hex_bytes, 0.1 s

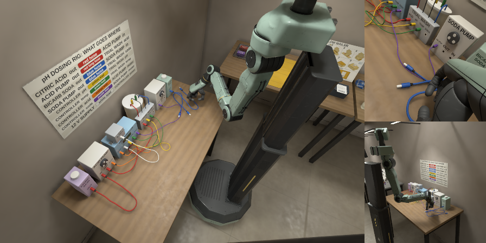R 136 1032 1019, 12 98 -16, -99 13 6, 12, tips 22 34 129, 23 78 130, 8 52 89, -13 48 80. Base. Camera 1976, 2 78 62, 100 -3 0

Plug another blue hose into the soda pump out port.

7DA8E6839884812683E58800800800800800800800800800800800800800800800
